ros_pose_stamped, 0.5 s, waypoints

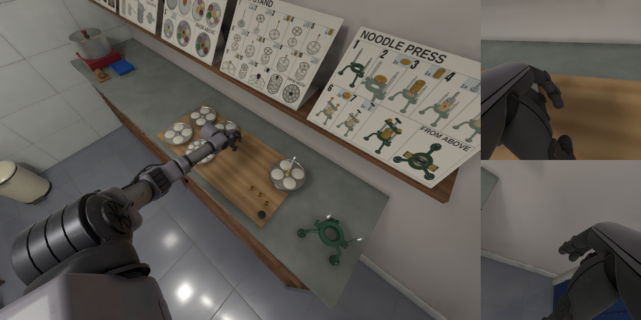R 523 -320 284, 0 -13 -99, 99 -11 1, 96, tips 15 -12 123, 26 105 124, 5 106 125, -16 106 122, -40 102 103. L 524 567 67, 27 -37 -89, -71 -70 7, 21, tips 15 -21 108, 23 -71 110, 5 -44 74, -11 -40 66, -27 -38 59. Base. Head 56 57. Camera 199 57 850, 30 45 -84, 83 -55 0
right_pose: {position: {x: 0.5229, y: -0.3197, z: 0.2837}, orientation: {x: 0.745, y: 0.664, z: -0.042, w: 0.047}}
right_gripper: {position: 0.0960}
right_thumb: {thumb_x: 0.0150, thumb_y: -0.0121, thumb_z: 0.1231}
right_index: {index_x: 0.0259, index_y: 0.1054, index_z: 0.1244}
right_middle: {middle_x: 0.0050, middle_y: 0.1063, middle_z: 0.1253}
right_ring: {ring_x: -0.0161, ring_y: 0.1062, ring_z: 0.1217}
right_little: {little_x: -0.0397, little_y: 0.1020, little_z: 0.1032}
left_pose: {position: {x: 0.5240, y: 0.5666, z: 0.0670}, orientation: {x: 0.900, y: -0.367, z: 0.202, w: 0.121}}
left_gripper: {position: 0.0212}
left_thumb: {thumb_x: 0.0151, thumb_y: -0.0214, thumb_z: 0.1083}
left_index: {index_x: 0.0231, index_y: -0.0714, index_z: 0.1099}
left_middle: {middle_x: 0.0050, middle_y: -0.0439, middle_z: 0.0739}
left_ring: {ring_x: -0.0113, ring_y: -0.0404, ring_z: 0.0660}
left_little: {little_x: -0.0271, little_y: -0.0379, little_z: 0.0595}
base: {forward: 0.0000, left: 0.0000, turn_left: 0.000}
head: {pan: 0.984, tilt: 0.992}

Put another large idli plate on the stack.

right_pose: {position: {x: 0.5229, y: -0.3176, z: 0.2832}, orientation: {x: 0.745, y: 0.664, z: -0.042, w: 0.046}}
right_thumb: {thumb_x: 0.0150, thumb_y: -0.0120, thumb_z: 0.1231}
left_pose: {position: {x: 0.5240, y: 0.5692, z: 0.0681}, orientation: {x: 0.900, y: -0.367, z: 0.201, w: 0.121}}
left_gripper: {position: 0.0215}
left_thumb: {thumb_x: 0.0152, thumb_y: -0.0206, thumb_z: 0.1083}
left_index: {index_x: 0.0227, index_y: -0.0715, index_z: 0.1098}
left_middle: {middle_x: 0.0050, middle_y: -0.0437, middle_z: 0.0732}
left_ring: {ring_x: -0.0115, ring_y: -0.0403, ring_z: 0.0658}
left_little: {little_x: -0.0274, little_y: -0.0378, little_z: 0.0595}
base: {forward: -0.0010, left: 0.1246, turn_left: -0.009}
